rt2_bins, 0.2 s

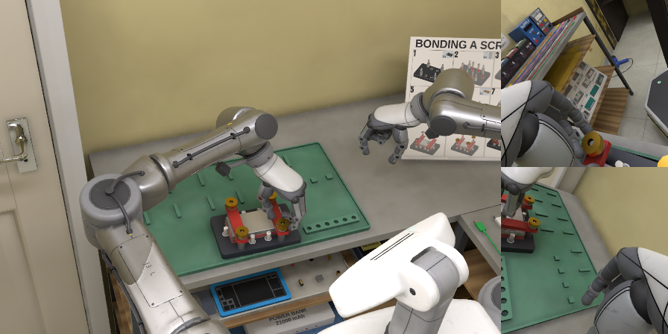R 622 -289 997, 0 0 -100, 71 70 1, 27, tips 14 21 134, 16 80 135, 7 47 80, -11 43 71. L 565 -40 926, -2 -2 -100, 69 72 -3, 23, tips 15 -28 133, 24 -80 136, 6 -55 126, -11 -46 64. Base. Camera -351 408 2049, 67 -27 -69, -33 -94 5

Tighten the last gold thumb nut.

0 128 128 128 128 128 128 191 128 128 128 128 128 128 128 128 128 128 128 128 128 128 128 128 128 128 146 128 128 128 128 128 128 127 116 129 128 129 131 128 128 128
